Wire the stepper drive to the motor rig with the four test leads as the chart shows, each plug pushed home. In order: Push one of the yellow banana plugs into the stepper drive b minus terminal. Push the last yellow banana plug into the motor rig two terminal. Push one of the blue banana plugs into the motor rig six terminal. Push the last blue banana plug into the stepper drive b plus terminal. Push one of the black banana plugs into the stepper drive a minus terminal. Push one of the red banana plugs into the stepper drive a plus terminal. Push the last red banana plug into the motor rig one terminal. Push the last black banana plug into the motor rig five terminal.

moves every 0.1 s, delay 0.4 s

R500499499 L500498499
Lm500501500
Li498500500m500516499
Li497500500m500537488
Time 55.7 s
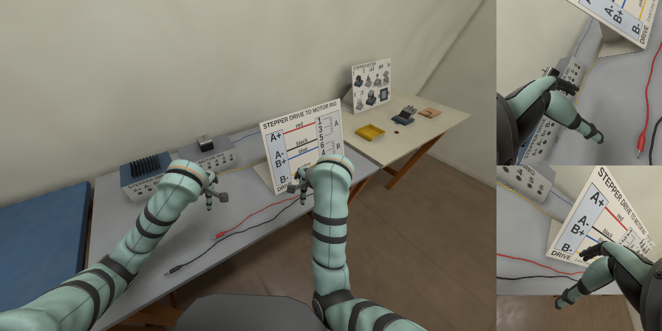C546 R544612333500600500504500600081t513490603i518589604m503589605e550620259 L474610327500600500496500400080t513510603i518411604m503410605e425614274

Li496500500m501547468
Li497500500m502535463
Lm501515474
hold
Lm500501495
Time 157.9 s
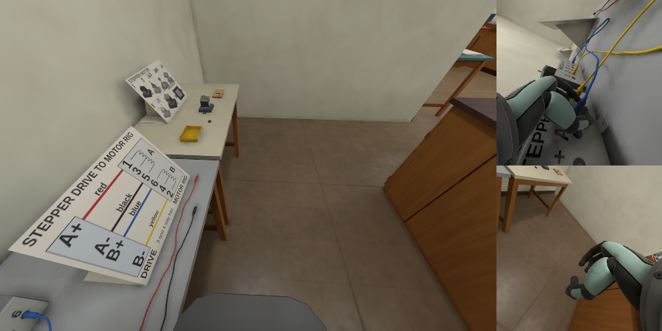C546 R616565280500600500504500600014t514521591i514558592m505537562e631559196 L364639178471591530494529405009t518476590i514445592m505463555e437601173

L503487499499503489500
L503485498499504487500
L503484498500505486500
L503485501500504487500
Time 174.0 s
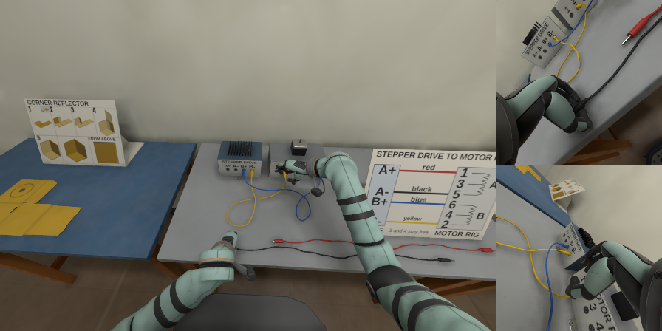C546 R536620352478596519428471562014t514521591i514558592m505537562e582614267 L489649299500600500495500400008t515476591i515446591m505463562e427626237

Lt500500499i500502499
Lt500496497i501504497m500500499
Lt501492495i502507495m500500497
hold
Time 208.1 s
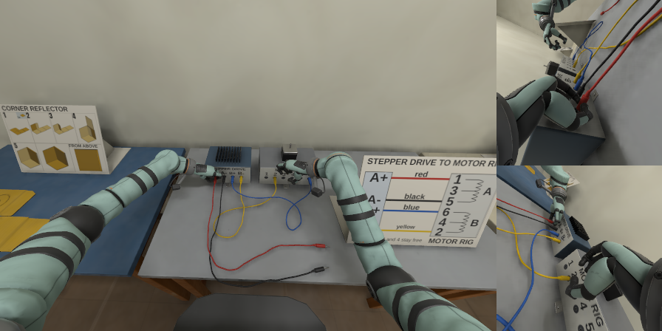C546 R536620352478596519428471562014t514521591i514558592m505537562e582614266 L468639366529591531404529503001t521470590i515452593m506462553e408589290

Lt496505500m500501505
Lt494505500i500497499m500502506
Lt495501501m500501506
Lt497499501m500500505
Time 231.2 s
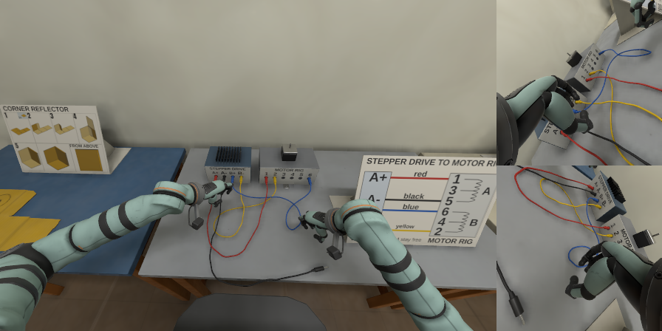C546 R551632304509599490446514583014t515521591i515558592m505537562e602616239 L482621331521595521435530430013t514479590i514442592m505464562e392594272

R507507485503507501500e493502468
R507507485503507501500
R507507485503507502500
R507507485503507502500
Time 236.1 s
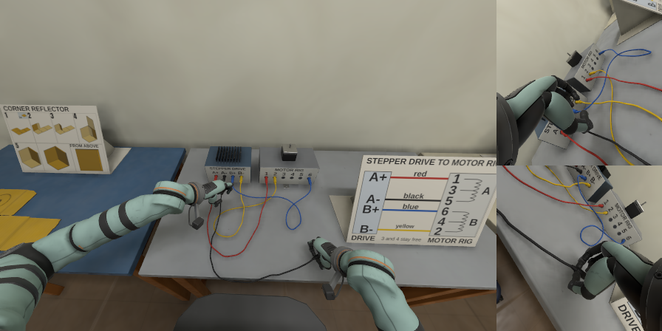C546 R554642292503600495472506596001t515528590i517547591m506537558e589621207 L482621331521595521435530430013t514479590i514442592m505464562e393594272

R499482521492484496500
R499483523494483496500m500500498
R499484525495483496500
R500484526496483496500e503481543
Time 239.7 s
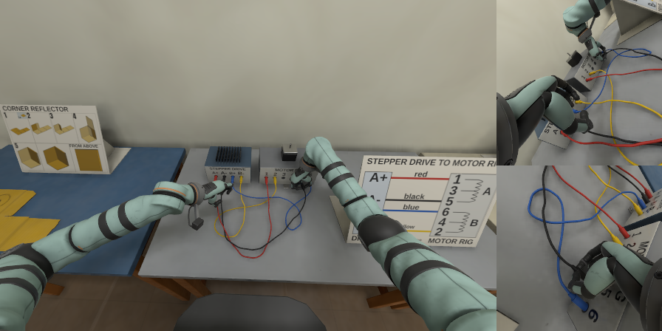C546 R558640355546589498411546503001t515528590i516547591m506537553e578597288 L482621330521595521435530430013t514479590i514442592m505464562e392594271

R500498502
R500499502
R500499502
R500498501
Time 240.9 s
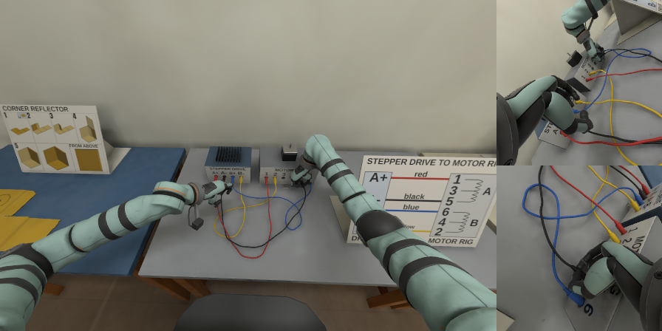C546 R558640357546589498411546505001t514528590i516547591m506537553e578595290 L482621330521595521435530430013t514479590i514442592m505464562e392594271

R499498504509494500500
R500498506509494500500
R501498507509495500500i505479484
R500498508509495499500
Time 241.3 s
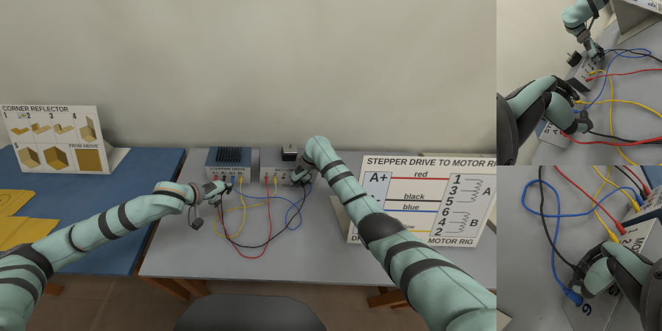C546 R558639358547588504412546505001t515529590i516547591m506538553e579596288 L482621330521595521435530430013t514479590i514442592m505464562e392594271

R500497509508495499500
R501498510506497500500
R501498510504498500500
R501498511
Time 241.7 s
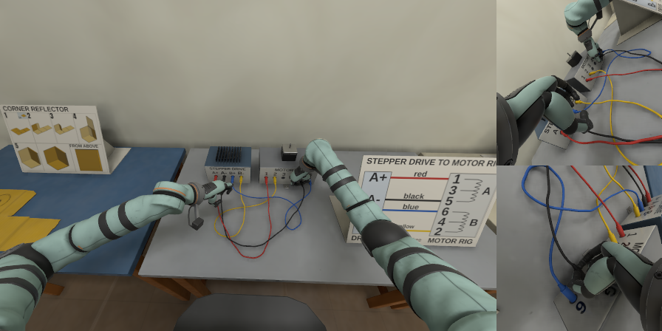C546 R558640361546587520411546504000t515530590i516547592m506538553e581599286 L482621331521595521435530430013t514479590i514442592m505464562e392594272

R501498511
R501498509
R500498508
hold
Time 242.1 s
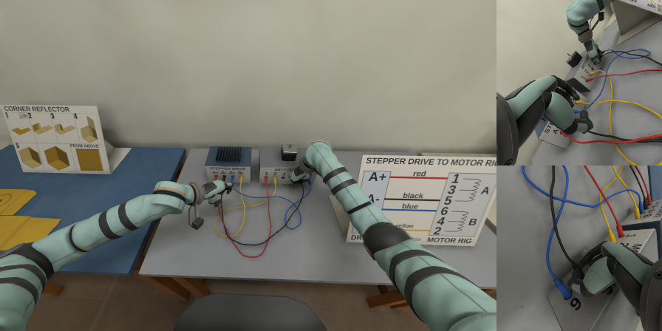C546 R558639364545584530412547503000t517530589i516547592m506538553e581600286 L482620331521595521435530430013t514479590i514442592m505464562e393594273

hold
R500498503
R500498499
R500498497
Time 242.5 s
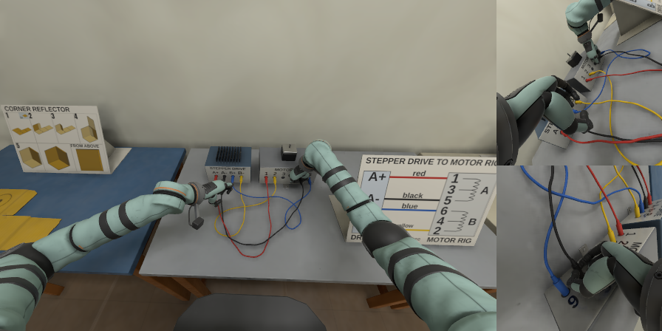C546 R558640366545584531412547503000t518530589i516547592m506538553e581599287 L482620331521595521435530430013t514479590i514442592m505464562e393594273

R500498496t500516491i503483488
R500498496t500506498i501493497
Rt501499500i500500501
Rt501499500i500501500
Rt501499499i500501499
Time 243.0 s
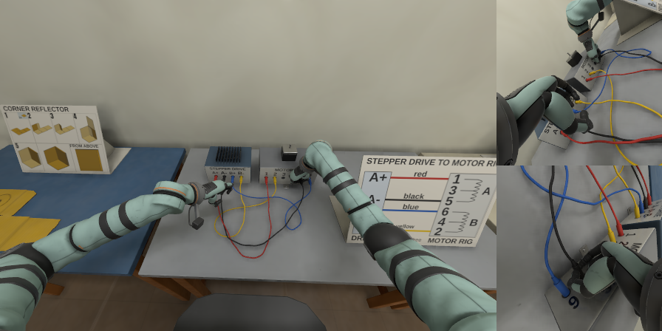C546 R558639364545584531412547503000t517530589i515547592m506538553e582600285 L482621331521595521435530430013t514479590i514442592m505464562e392594272

Rt501498500i500502499
Rt500495501i499505499m500500501
R500498499t498495501i499506499m500499504
Rt498497500i500504499m500500505
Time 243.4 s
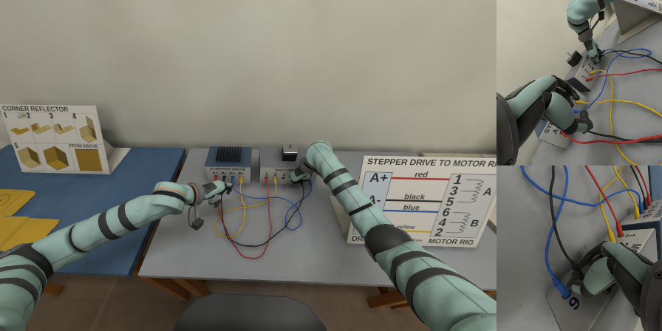C546 R558639363545584530412547503003t517528590i515549594m506538553e582600284 L482621330521595521435530430013t514479590i514442592m505464562e393594271

Rt498501500i500501500m500500505
R500498499499501500500m500500505 L500498499
R499494498496502500500 L498496498499500501500
R498490497493504501500m500499503 L494494497
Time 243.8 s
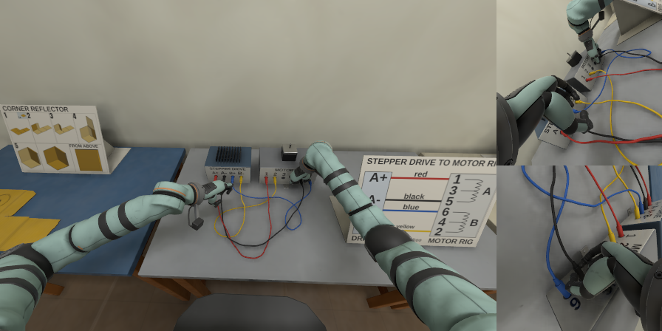C546 R558639363545584530412547503009t517524591i515554592m506537555e582600284 L482621330521595521435530430013t514479590i514442592m505464562e392594271

R497487496490506501500 L491492497499500502500
R497484495488506501500 L490490496498500502500
R497484495487507501500 L487488496498500502500
R496483494488507501500t500498500i500501500 L485486496497500503500
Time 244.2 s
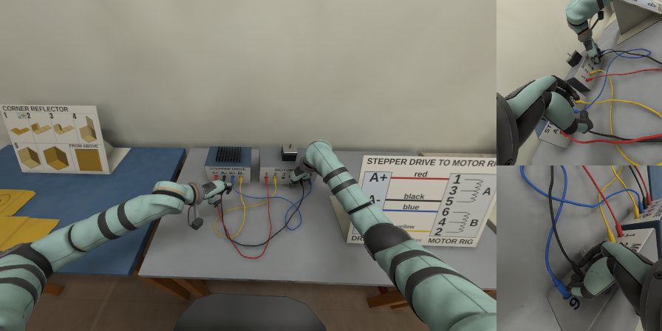C546 R558639363546584528412547504009t515524591i515555592m506537560e581599285 L482620330521596521435529430013t514479590i514442592m505464562e392593272

R491479487492509502500 L484485495497500503500
R485475480496511505500t500497500i500502500e500505497 L484486494497500503500
R481470474499513507500t499497500i499503500 L485486494497500503500
R478466469500515507500 L487487495497500503500
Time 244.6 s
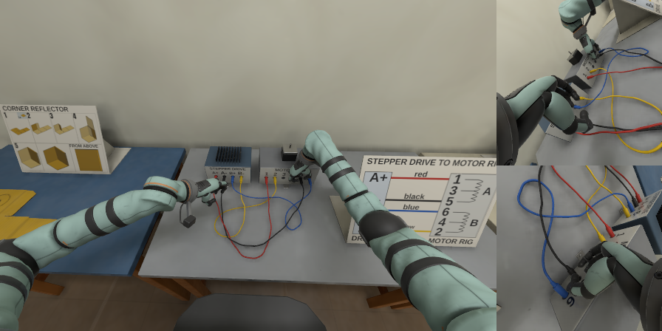C546 R556633360546589508411546504008t515525591i515555592m506536562e578594291 L477617329518597518434525429013t514479590i514442592m505464562e388588271

R477466469501515507500i500501499 L489490496
R479469471501514507500 L492491497498500502500
R484476477500511506500 L494493498
R489483484499507505500 L496495498499500501500
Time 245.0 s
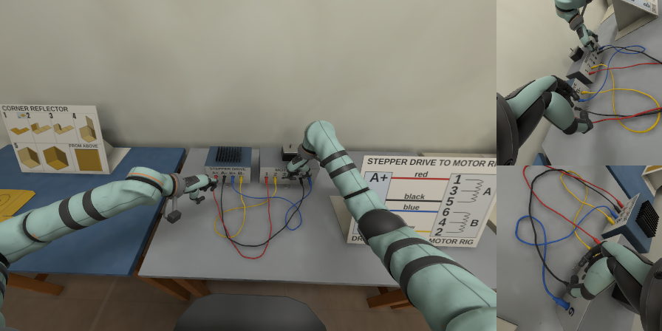C546 R550622352540592495410540515012t515522591i514557592m506536562e579595290 L470611327513598514433519428013t514479590i514442592m505464562e382578270

R495491491499504503500 L498497498
hold
R500498499
hold
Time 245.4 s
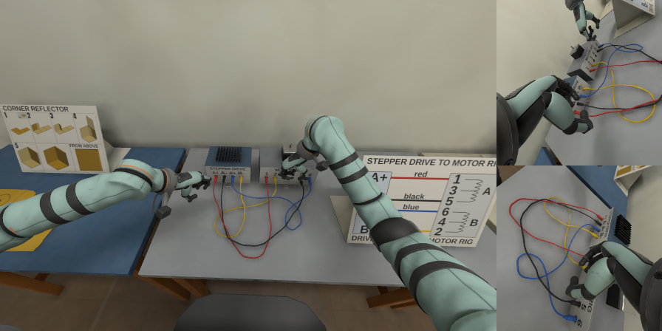C546 R540610341530595490411532534014t514521591i514558591m506536562e585595287 L465607326511599511432515428013t514479590i514442592m505464562e380573270

hold
hold
hold
hold
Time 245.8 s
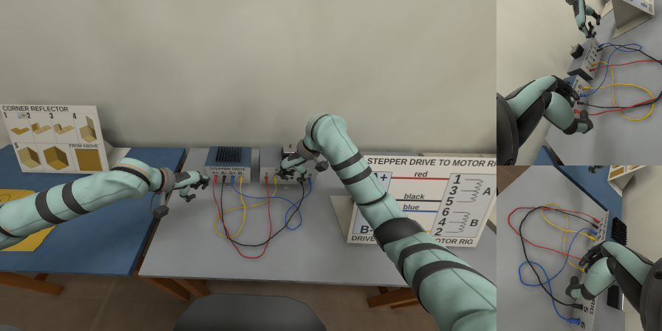C546 R539608339527596488412530537014t514521591i514558591m506536562e586595287 L465607326510599510432515428013t514479590i514442592m505464562e379572270

hold
hold
hold
hold
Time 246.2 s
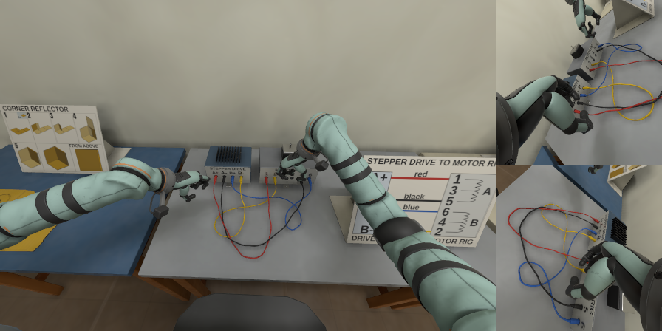C546 R539608339527596488412530537014t514521591i514558591m506536562e586595287 L465607326510599510432515428013t514479590i514442592m505464562e379572270

hold
hold
hold
hold
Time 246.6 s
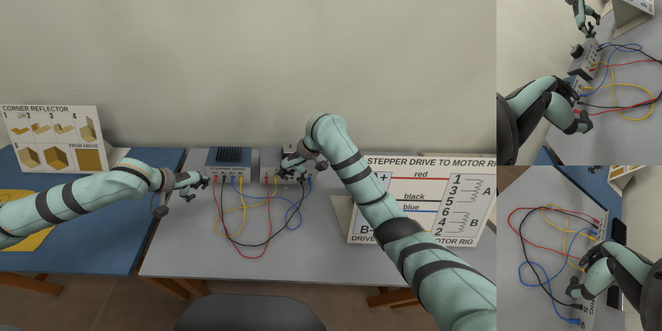C546 R539608339527596488412530537014t514521591i514558591m506536562e586595287 L465607326510599510432515428013t514479590i514442592m505464562e379572270

done
